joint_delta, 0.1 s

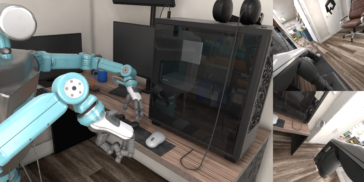R joints 87 67 -46 111 -111 89 -144, 557 -354 227, 0 0 -100, 100 0 0, 0, tips 21 44 81, 17 48 124, 6 44 74. L joints 95 46 -84 82 116 -52 -25, 598 156 90, -17 -26 -95, -59 80 -11, 96, tips 15 12 123, 21 -106 124, 4 -106 125. Torso joints 168. Camera 575 -824 602, 4 93 -37, 100 -3 4

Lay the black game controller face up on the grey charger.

R502500501500501501500500t500500500i500500501m500500500 L540494448491501511495500
